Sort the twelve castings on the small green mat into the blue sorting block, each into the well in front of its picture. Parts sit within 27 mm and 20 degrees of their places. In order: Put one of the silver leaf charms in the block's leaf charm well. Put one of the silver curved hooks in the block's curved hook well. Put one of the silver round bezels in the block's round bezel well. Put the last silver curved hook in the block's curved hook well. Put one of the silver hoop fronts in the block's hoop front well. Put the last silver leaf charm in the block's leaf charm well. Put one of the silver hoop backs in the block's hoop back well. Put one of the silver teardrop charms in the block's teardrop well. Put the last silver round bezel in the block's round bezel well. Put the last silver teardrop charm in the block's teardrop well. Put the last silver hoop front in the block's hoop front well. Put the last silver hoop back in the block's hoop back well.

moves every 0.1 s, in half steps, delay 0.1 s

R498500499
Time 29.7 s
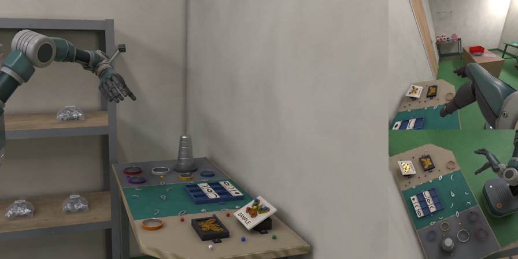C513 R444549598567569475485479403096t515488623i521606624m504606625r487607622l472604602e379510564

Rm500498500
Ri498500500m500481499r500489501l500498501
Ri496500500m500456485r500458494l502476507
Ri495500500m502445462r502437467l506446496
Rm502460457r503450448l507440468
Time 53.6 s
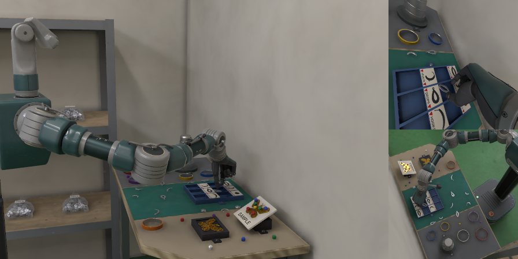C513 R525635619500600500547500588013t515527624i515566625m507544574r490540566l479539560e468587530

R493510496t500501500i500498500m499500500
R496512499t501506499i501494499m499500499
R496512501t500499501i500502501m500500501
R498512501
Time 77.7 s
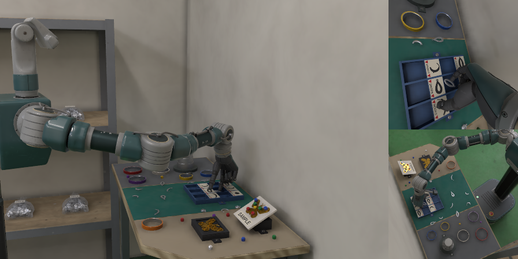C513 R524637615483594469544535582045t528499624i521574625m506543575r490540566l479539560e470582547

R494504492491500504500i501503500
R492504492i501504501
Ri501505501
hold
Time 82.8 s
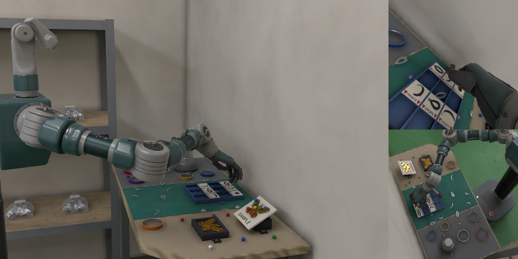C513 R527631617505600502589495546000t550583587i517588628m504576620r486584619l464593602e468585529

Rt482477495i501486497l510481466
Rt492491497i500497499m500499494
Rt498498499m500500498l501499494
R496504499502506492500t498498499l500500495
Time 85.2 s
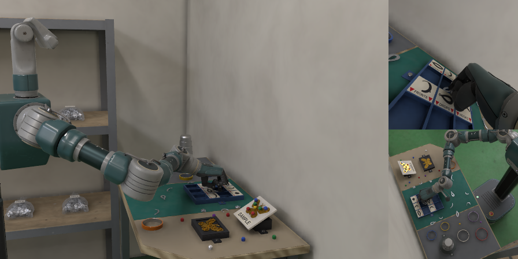C513 R525640615536593510589463527000t521544580i517547624m506544575r490540566l478539559e464596523

R498500516e505496514
R496498514i500499500
hold
hold
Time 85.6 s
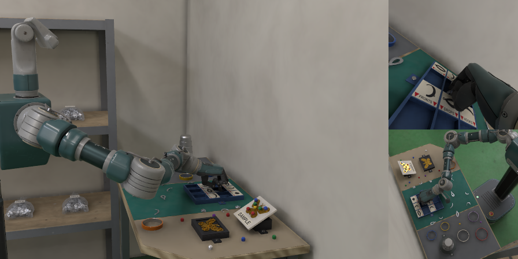C513 R525640619535593510589463527000t521544580i517548625m506544575r490540566l478539559e464596526

Ri500501500
hold
R496496501499500502500
R494492498499500504500i500502501
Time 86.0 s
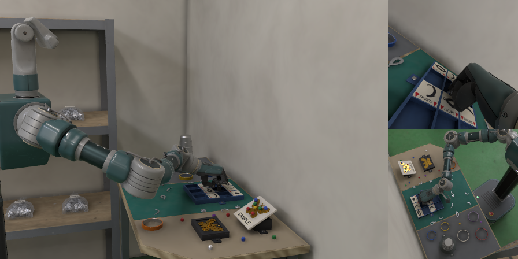C513 R525640619536593510589463527000t521544580i518546624m506544575r490540566l478539559e464596526

R492490498498500508500i500502501
R489494495497500510500
R488498497498500508500
R492506498
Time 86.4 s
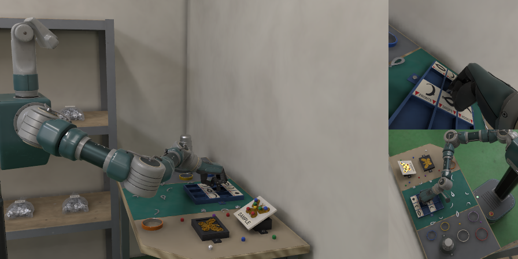C513 R524639618531595509591468527000t521544580i518547624m506544575r490540566l478539559e465595526

R497508503
R496506507
R495502509i499501500
R493502511
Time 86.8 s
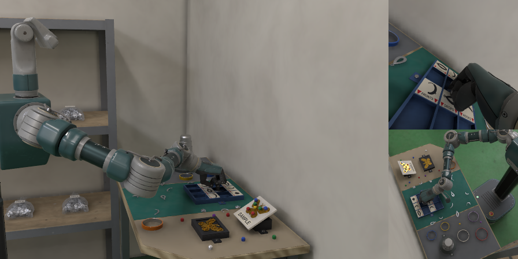C513 R523640618530595509591469528000t521544580i518548625m506544575r490540566l478539559e465595526

R495500511
R493500511
R496494507i500502501
R497490505499500502500
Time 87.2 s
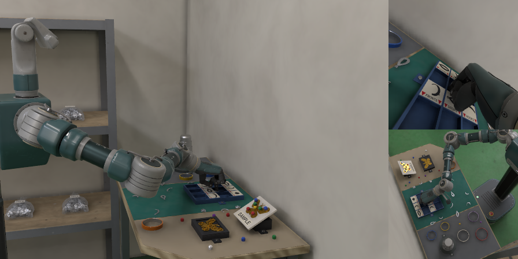C513 R522641620529595508591469527000t521544580i518546624m506544575r490540566l478539559e465596528

R504484501498500506500
R516484496497500510500
R526484488497500512500
R531486484497500512500
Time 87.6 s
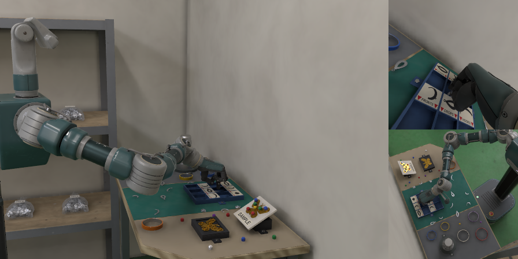C513 R524638620525597507593474528000t521544580i518548625m506544575r490540566l478539559e466594529

R526488486498500508500
R512494493499500504500
hold
R498498501
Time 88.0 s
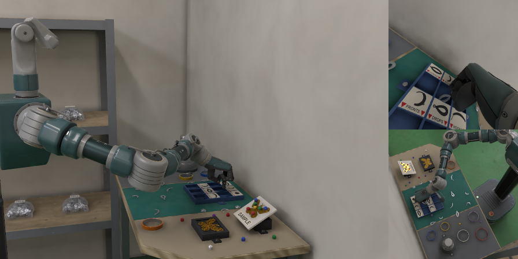C513 R529637618520598506594479528000t521544580i518548625m506544575r490540566l478539559e466592529

hold
R494494500
R488488497499500502500
R474484489498500506500
R456488480495500509500e498486475
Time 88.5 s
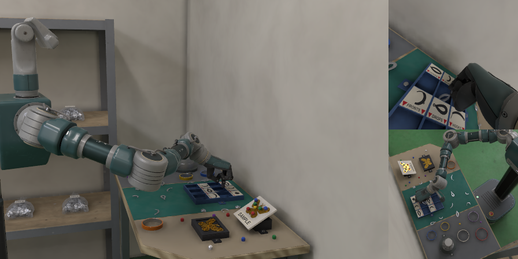C513 R528636617519598506594480528000t521544580i518548625m506544575r490540566l478539559e467591529

R439496471495500511500e496488468
R430502469496500514500e492494461
R434508470496500514500e491498464
R446506477497500512500
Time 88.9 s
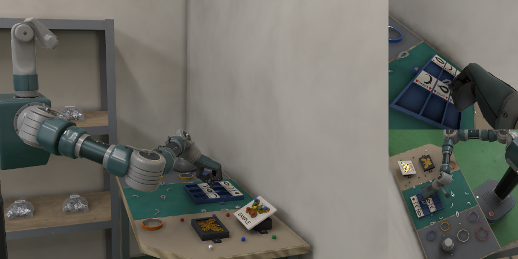C513 R515635611511599503595489528000t521544580i518548625m506544575r490540566l478539559e466589522

R464504486496500507500
R483500493
hold
hold
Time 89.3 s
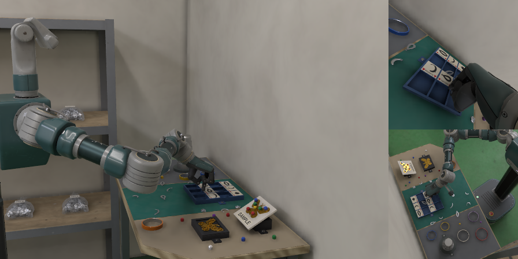C513 R509636608507600501596493529000t521544580i518548625m506544575r490540566l478539559e465589519

R498498501
hold
hold
R497498503
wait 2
R498498501
hold
Rt500501500i500501500
Rt507507504i498516504m500500505r500500501
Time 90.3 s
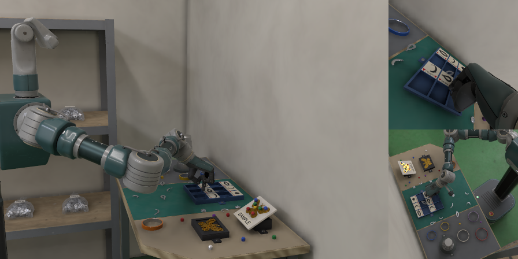C513 R509636609507600501596493529000t521544580i518548625m506544575r490540566l478539559e465589519

Rt520521508i499549502m499508529r500500518l500499506
Rt529534506i504575487m497551550r497523546l496508530
Rt528542496i507573471m498595530r494574546l486545544
Rt516541484i509547473m500594498r493600511l482574524
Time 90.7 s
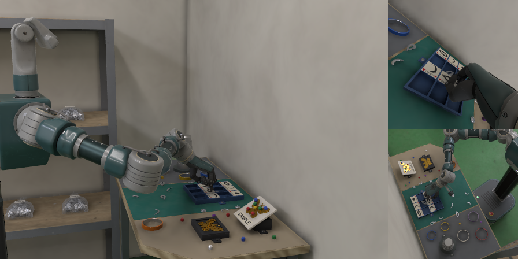C513 R509636609507600501596493529000t540563590i517594627m505555609r489541590l479538571e465589519

Rt506526485i507522482r496577484l484570496
Rt495513490i504507493m501517487r499526487l492537485
Rt496501500i502501498m500499500r500503498l498511492
Rt496492509i502489510m500451519r501477514l501494504
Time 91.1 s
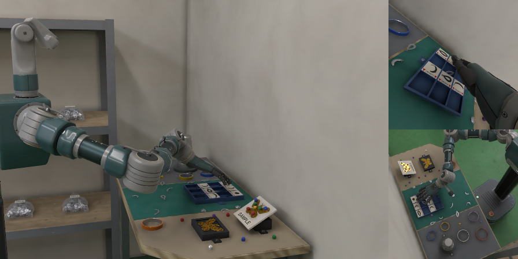C513 R509636609507600501596493529027t558603574i526641600m505648608r483639603l458616592e465589519

Rt492484516i502478516m500404499r505425509l508459514
Rt483480516i502475517m501405457r507403470l518426493
Rt480484511i501484510m502445443r505432444l518433460
Rt486493503i501492504r502476451l519468452
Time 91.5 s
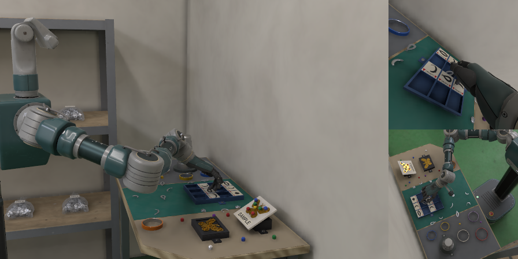C513 R509636609507600501596493529000t547588590i529621616m505553606r488560611l460569603e465589519

Rt494496501i500494503m500499488
Rt499497501i500496502m500500493r500500495l500500492
R498500501m500501495r500501495l500501497
R494512498t500498501r500500498
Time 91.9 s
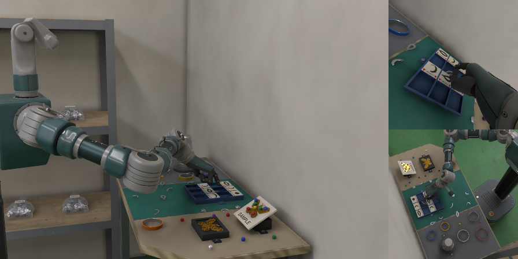C513 R509636609507600501596493529000t533580594i529611621m506539567r490537562l478537556e465589519

R492524498500498500500r500500498
R492526498r500500499
R496522499
R496514501
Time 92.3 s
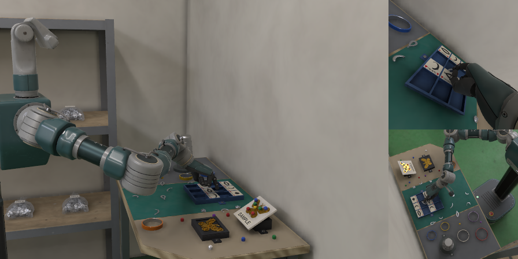C513 R508639608507600501595493529000t533578595i529610622m506540564r490537559l478538554e464591518

R498510501
R498506501
R498504501
R496502501i500501500
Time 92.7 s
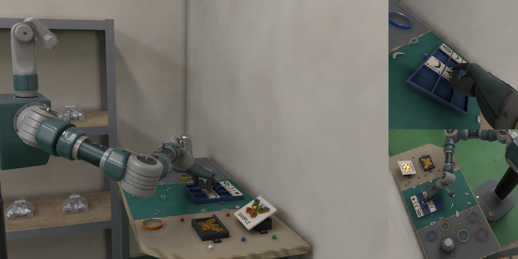C513 R508642608507600502595493529000t533578595i529610622m506540564r490537559l478538554e464592519

hold
Ri500501499
R498500499
hold
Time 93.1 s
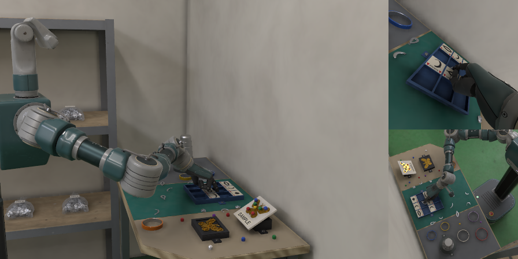C513 R508642608507600502595493529000t533578595i529612621m506540564r490537559l478538554e464592519

Ri499497501
R498500499
Ri499496501
hold
R498502499i499496501
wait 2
R499500504i499496502
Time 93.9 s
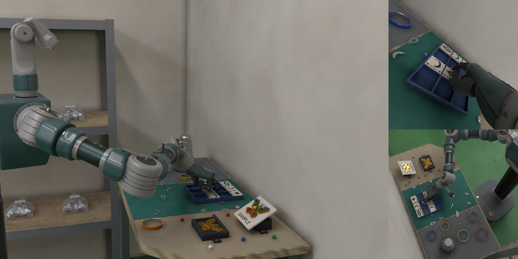C513 R508642608507600502595492529000t533578595i529610620m506540564r490537559l478538554e464592518

R500500508i500497502
R499500510
R497500510i501498501
R497500510
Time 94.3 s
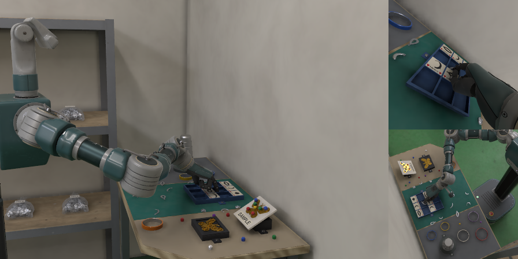C513 R509642609507600502595493529000t533578595i528609622m506540564r490537559l478538554e464592519

R497502510
R499502510i501499500
R498502508
R497502505499500502500
